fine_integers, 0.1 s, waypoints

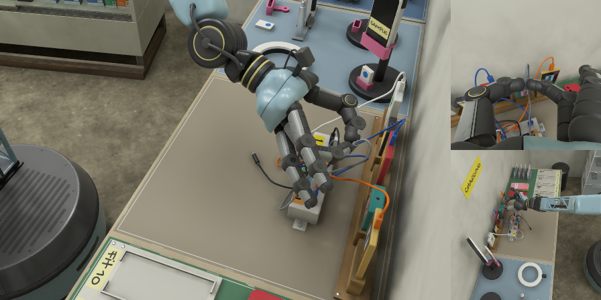R 1044 -69 200, 91 -28 -31, -31 -95 -6, 1, tips 0 -14 158, 30 108 170, 0 10 161, -30 108 169. Camera 1022 -598 721, -23 64 -73, 94 33 -1
104351,-6891,19960,23939,-4423,17592,106,0,-1400,15822,3034,10803,16965,0,1036,16052,-3034,10770,16913

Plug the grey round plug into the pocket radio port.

108459,-8279,16898,21891,-3289,19991,0,0,0,14922,3034,10603,17065,0,-965,14749,-3034,10570,17013
